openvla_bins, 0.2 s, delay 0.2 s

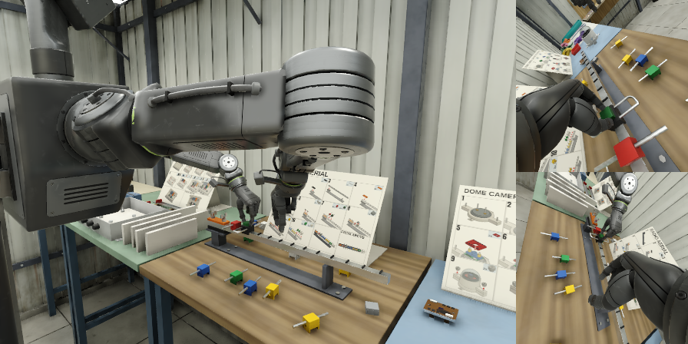R 51 124 713, 0 99 17, -16 -16 97, 20, tips 13 17 104, 13 62 106, 5 36 62, -8 34 55, -18 33 50. L -34 164 991, 2 99 17, -76 -10 64, 8, tips 13 -25 104, 13 -53 106, 6 -37 53, -9 -36 47, -19 -35 43. Base. Camera 454, -1 -99 -17

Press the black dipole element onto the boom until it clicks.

128 128 128 128 128 128 61 128 128 128 128 128 128 128 128 128 128 128 128 128 128 128 127 132 129 128 128 128 0 128 130 130 128 128 128 128 128 128 128 128 128 128 128 128 128 128 128
